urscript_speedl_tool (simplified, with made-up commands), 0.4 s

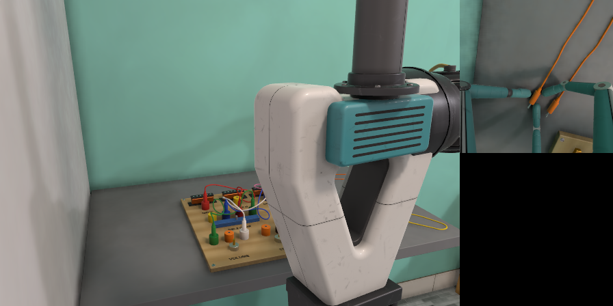R 280 536 1274, 0 100 -1, 8 -1 -100, 25, tips 0 -18 167, 17 9 167, -16 10 167. Base. Camera 516, 0 31 95, 100 1 0

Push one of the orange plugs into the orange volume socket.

speedl(in_tool([-0.001, 0.001, -0.001, 0.00, 0.00, 0.00]), a=5)
rq_move(233)
set_thumb([0.000, 0.012, 0.000])
set_index([-0.013, -0.007, -0.001])
set_middle([0.011, -0.007, 0.000])
set_base([0.000, 0.000, 0.000])
